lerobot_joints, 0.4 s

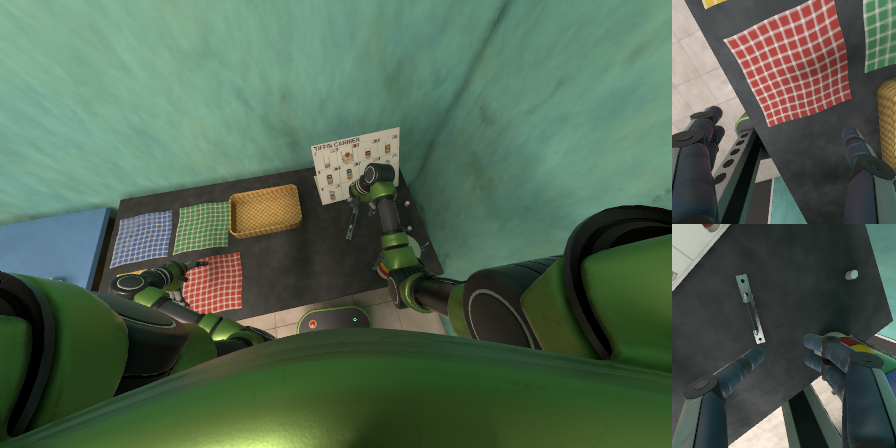R joints -4 9 93 24 -88 123, 531 -165 201, -9 -18 -98, -44 -88 20, 43, tips 0 -31 146, 12 30 147, -12 30 147. L joints 61 -10 114 40 -95 105, 299 471 204, 0 0 -100, 94 -35 0, 126, tips 0 75 145, 12 -74 147, -12 -74 147. Torso joints 818. Base. Camera 94 -6 1002, 43 -5 -90, -11 -99 0
{"right_j1.pos": -4.2, "right_j2.pos": 9.3, "right_j3.pos": 93.4, "right_j4.pos": 24.3, "right_j5.pos": -87.5, "right_j6.pos": 123.0, "right_grip.pos": 34, "right_thumb_x.pos": 0.0, "right_thumb_y.pos": -30.9, "right_thumb_z.pos": 145.6, "right_index_x.pos": 11.5, "right_index_y.pos": 29.5, "right_index_z.pos": 146.7, "right_middle_x.pos": -11.5, "right_middle_y.pos": 29.9, "right_middle_z.pos": 146.9, "left_j1.pos": 61.4, "left_j2.pos": -10.1, "left_j3.pos": 113.7, "left_j4.pos": 39.8, "left_j5.pos": -95.0, "left_j6.pos": 105.1, "left_grip.pos": 100, "left_thumb_x.pos": 0.0, "left_thumb_y.pos": 75.2, "left_thumb_z.pos": 145.4, "left_index_x.pos": 11.5, "left_index_y.pos": -74.1, "left_index_z.pos": 146.5, "left_middle_x.pos": -11.5, "left_middle_y.pos": -74.1, "left_middle_z.pos": 146.5, "t1.pos": 817.8, "forward.pos": 0.0, "left.pos": 0.0, "turn_left.pos": 0.0}

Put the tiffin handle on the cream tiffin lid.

{"right_j1.pos": -9.8, "right_j2.pos": 17.5, "right_j3.pos": 71.2, "right_j4.pos": 22.8, "right_j5.pos": -75.8, "right_j6.pos": 117.9, "right_grip.pos": 35, "right_thumb_x.pos": 0.0, "right_thumb_y.pos": -31.0, "right_thumb_z.pos": 145.6, "right_index_x.pos": 11.5, "right_index_y.pos": 29.7, "right_index_z.pos": 146.7, "right_middle_x.pos": -11.5, "right_middle_y.pos": 30.5, "right_middle_z.pos": 146.8, "left_j1.pos": 61.4, "left_j2.pos": -10.1, "left_j3.pos": 113.7, "left_j4.pos": 39.8, "left_j5.pos": -95.1, "left_j6.pos": 105.1, "left_grip.pos": 100, "left_thumb_x.pos": 0.0, "left_thumb_y.pos": 75.2, "left_thumb_z.pos": 145.4, "left_index_x.pos": 11.5, "left_index_y.pos": -74.1, "left_index_z.pos": 146.5, "left_middle_x.pos": -11.5, "left_middle_y.pos": -74.1, "left_middle_z.pos": 146.5, "t1.pos": 817.8, "forward.pos": 0.0, "left.pos": 0.1, "turn_left.pos": 0.0}
